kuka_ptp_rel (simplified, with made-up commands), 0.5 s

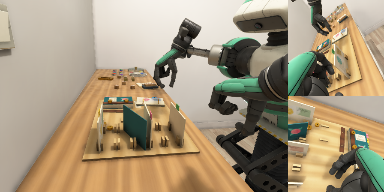R joints 110 43 -74 123 77 -103 102, 458 -75 162, -13 21 -97, 91 -37 -20, 19, tips 15 30 124, 24 64 126, 7 64 125, -10 40 66, -22 39 59. L joints 93 97 -67 124 139 -66 -56, 393 239 158, 5 -25 -97, -20 94 -26, 23, tips 17 -20 106, 17 -73 107, 6 -43 74, -10 -40 66, -21 -39 59. Torso joints 147. Base. Camera 626 559 330, -12 -94 -32, -99 11 3

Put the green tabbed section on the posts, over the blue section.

R: PTP_REL {A1 3.36, A2 -17.65, A3 -6.86, A4 -4.90, A5 -7.96, A6 2.80, A7 -5.57}
R: GRIP(19.8)
L: PTP_REL {A1 -0.09, A2 -0.06, A3 -0.09, A4 0.03, A5 -0.11, A6 0.11, A7 0.00}
L: GRIP(23.6)
